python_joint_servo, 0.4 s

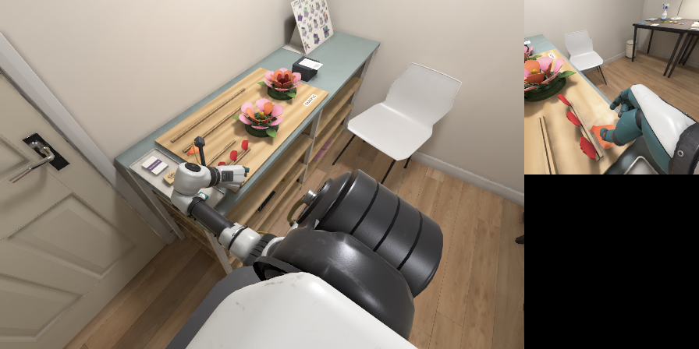R joints 12 1 80 -51 -102 152, 407 -403 62, 38 -53 -76, -82 -58 -1, 27, tips 15 18 125, 15 76 125, 6 44 74, -10 40 66, -22 39 59. Torso joints 446. Base. Head -53 53. Camera 36 -63 691, 36 -48 -80, -80 -60 0
arm.servo_j([0.215, 0.022, 1.397, -0.886, -1.784, 2.648])
arm.gripper.move(0.027)
arm.move_thumb(0.015, 0.018, 0.125)
arm.move_index(0.015, 0.076, 0.125)
arm.move_middle(0.006, 0.044, 0.074)
arm.move_ring(-0.010, 0.040, 0.066)
arm.move_little(-0.022, 0.039, 0.059)
torso.move(0.446)
base.move(0.000, 0.000, 0.000)
head.move(-0.926, 0.919)

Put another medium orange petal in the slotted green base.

arm.servo_j([0.319, -0.001, 1.231, -0.870, -1.857, 2.785])
arm.move_ring(-0.010, 0.040, 0.065)
arm.move_little(-0.021, 0.039, 0.059)
